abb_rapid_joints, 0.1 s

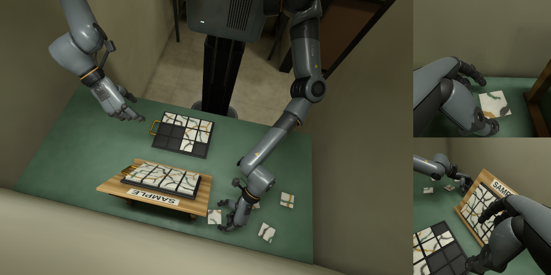R joints 57 95 -59 122 119 -44 5, 502 -208 278, -27 32 -91, 83 56 -4, 42, tips 17 6 124, 27 86 125, 6 44 75, -13 40 66. L joints 42 35 -56 63 45 -26 72, 735 154 39, 12 -59 -80, -95 -31 8, 42, tips 17 -6 123, 27 -86 125, 6 -44 75, -13 -40 67. Torso joints 774. Base. Camera 797 70 825, -42 -5 -91, -23 97 5
T_ROB_R: MoveAbsJ [57.1,95.0,-59.0,121.7,118.6,-44.2,4.9], vmax, fine, tool0;
T_ROB_R: g_MoveTo 42.3;
T_ROB_R: Set_thumb [16.5,6.4,123.7];
T_ROB_R: Set_index [27.1,86.2,125.2];
T_ROB_R: Set_middle [5.6,44.1,74.9];
T_ROB_R: Set_ring [-13.1,40.4,66.2];
T_ROB_L: MoveAbsJ [42.1,34.9,-55.9,62.6,45.1,-25.8,72.5], vmax, fine, tool0;
T_ROB_L: g_MoveTo 42.1;
T_ROB_L: Set_thumb [16.6,-6.2,123.4];
T_ROB_L: Set_index [27.1,-85.9,125.1];
T_ROB_L: Set_middle [5.6,-43.8,74.6];
T_ROB_L: Set_ring [-13.1,-40.1,66.6];
Set_torso [774.1];
Set_base [0.0,0.0,0.0];

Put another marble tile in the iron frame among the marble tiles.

T_ROB_R: MoveAbsJ [57.1,95.0,-59.0,121.5,118.8,-44.3,4.8], vmax, fine, tool0;
T_ROB_R: g_MoveTo 42.1;
T_ROB_R: Set_thumb [16.6,6.5,123.7];
T_ROB_R: Set_index [27.1,86.4,125.1];
T_ROB_R: Set_middle [5.6,44.1,75.0];
T_ROB_R: Set_ring [-13.2,40.4,66.3];
T_ROB_L: MoveAbsJ [42.7,31.3,-56.0,58.2,43.4,-24.7,73.0], vmax, fine, tool0;
T_ROB_L: g_MoveTo 40.2;
T_ROB_L: Set_thumb [16.6,-8.2,123.4];
T_ROB_L: Set_index [27.1,-83.9,125.1];
T_ROB_L: Set_middle [5.6,-43.9,74.4];
T_ROB_L: Set_ring [-13.1,-40.1,66.7];
